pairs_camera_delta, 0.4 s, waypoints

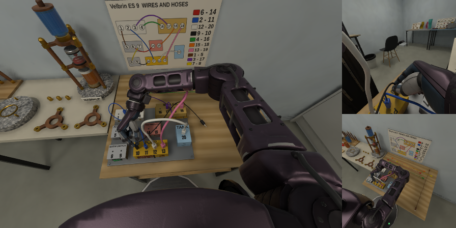R -127 101 435, 33 91 25, -89 38 -24, 0, tips 13 32 105, 14 45 106, 5 37 62, -8 34 55, -18 33 50. Base. Head -5 57. Camera 518, 0 -54 -84

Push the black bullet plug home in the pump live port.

position x=+1 y=+5 z=+8 thumb thumb_x=+0 thumb_y=+12 thumb_z=-3 index index_x=+2 index_y=-11 index_z=-4 middle middle_x=+0 middle_y=+0 middle_z=+0 ring ring_x=+0 ring_y=+0 ring_z=-1 little little_x=+0 little_y=+0 little_z=-1 | base forward=+0 left=+0 turn_left=+0.0 | head pan=-0.1 tilt=+0.0
